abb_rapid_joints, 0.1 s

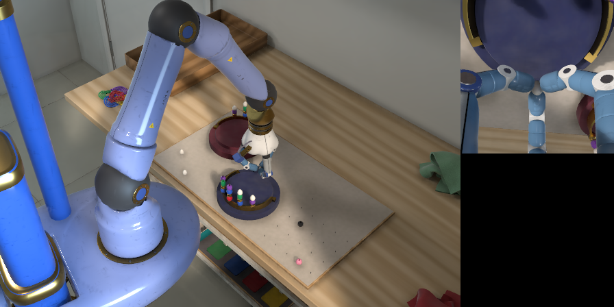R joints -23 27 -15 121 13 33 -82, 443 70 72, 1 1 -100, 16 99 1, 8, tips 0 -12 132, 10 6 132, -11 6 131. Torso joints 528. Base. Camera -158 -833 1141, 36 64 -68, 86 -50 -1
MoveAbsJ [-22.8,26.6,-14.6,121.3,12.6,32.6,-81.9], vmax, fine, tool0;
g_MoveTo 7.9;
Set_thumb [0.0,-12.0,131.6];
Set_index [10.2,6.1,131.6];
Set_middle [-10.5,5.7,131.3];
Set_torso [528.2];
Set_base [0.0,0.0,0.0];

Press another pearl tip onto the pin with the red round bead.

MoveAbsJ [-27.0,19.1,-19.4,129.1,11.9,33.5,-79.0], vmax, fine, tool0;
g_MoveTo 0.0;
Set_thumb [0.0,-8.6,129.6];
Set_index [4.3,2.5,127.4];
Set_middle [-5.1,3.0,127.8];
